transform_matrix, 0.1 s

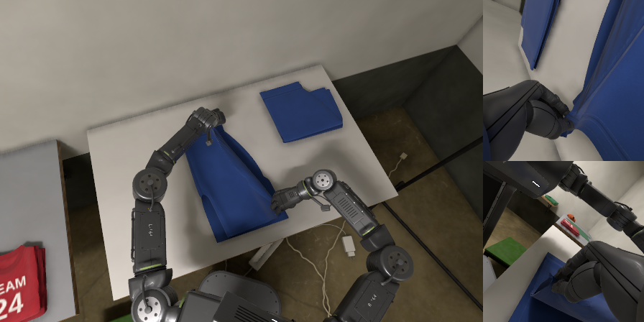R 437 -43 105, -24 24 -94, -51 79 34, 0, tips 13 31 104, 18 42 106, 3 44 107, -11 38 102, -24 40 92. L 727 289 71, 18 49 -85, -70 67 24, 0, tips 13 -33 104, 17 -46 105, 3 -42 106, -11 -39 103, -23 -39 91. Base. Camera 176 22 1080, 39 10 -92, 27 -96 1
right matrix: -0.828 -0.506 -0.242 0.437 -0.557 0.794 0.244 -0.043 0.069 0.336 -0.939 0.105; gripper: 0.000; thumb: 0.013 0.031 0.104; index: 0.018 0.042 0.106; middle: 0.003 0.044 0.107; ring: -0.011 0.038 0.102; little: -0.024 0.040 0.092
left matrix: -0.688 -0.703 0.179 0.727 -0.556 0.669 0.494 0.289 -0.467 0.240 -0.851 0.071; gripper: 0.000; thumb: 0.013 -0.033 0.104; index: 0.017 -0.046 0.105; middle: 0.003 -0.042 0.106; ring: -0.011 -0.039 0.103; little: -0.023 -0.039 0.091
base: 0.000 0.000 0.000

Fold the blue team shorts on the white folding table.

right matrix: -0.828 -0.509 -0.235 0.428 -0.556 0.799 0.230 -0.031 0.070 0.321 -0.944 0.120; thumb: 0.020 0.072 0.075; index: 0.014 0.015 0.088; middle: 0.005 0.027 0.097; little: -0.023 0.040 0.092
left matrix: -0.688 -0.700 0.192 0.722 -0.553 0.676 0.487 0.296 -0.471 0.229 -0.852 0.080; thumb: 0.020 -0.075 0.074; index: 0.016 -0.021 0.091; middle: 0.005 -0.027 0.097; ring: -0.010 -0.039 0.103; little: -0.024 -0.039 0.091
